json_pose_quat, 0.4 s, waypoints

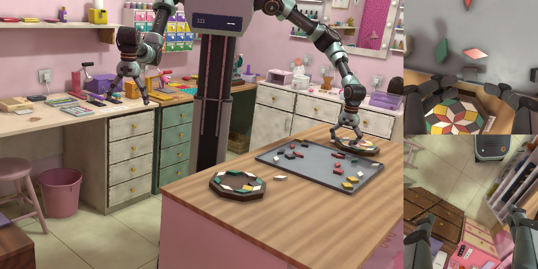R 553 -282 242, 0 0 -100, 0 100 0, 126, tips 0 -75 146, 12 74 147, -12 74 147. L 250 634 63, 0 0 -100, -39 -92 0, 40, tips 0 30 129, 12 -28 130, -12 -28 130. Base. Camera 1966 139 629, -94 -8 -33, -12 99 8
{"right": {"position": [0.553, -0.282, 0.242], "rotation": [0.001, 0.001, -1.000, 0.001], "gripper": 0.126, "thumb": [0.000, -0.075, 0.146], "index": [0.012, 0.074, 0.147], "middle": [-0.012, 0.074, 0.147]}, "left": {"position": [0.250, 0.634, 0.063], "rotation": [0.001, -0.980, 0.198, 0.000], "gripper": 0.040, "thumb": [0.000, 0.030, 0.129], "index": [0.012, -0.028, 0.130], "middle": [-0.012, -0.028, 0.130]}, "base": [0.000, 0.000, 0.000]}

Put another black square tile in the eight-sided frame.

{"right": {"position": [0.552, -0.282, 0.242]}, "left": {"position": [0.250, 0.635, 0.015], "gripper": 0.042, "thumb": [0.000, 0.029, 0.129], "index": [0.012, -0.029, 0.131], "middle": [-0.012, -0.029, 0.131]}}
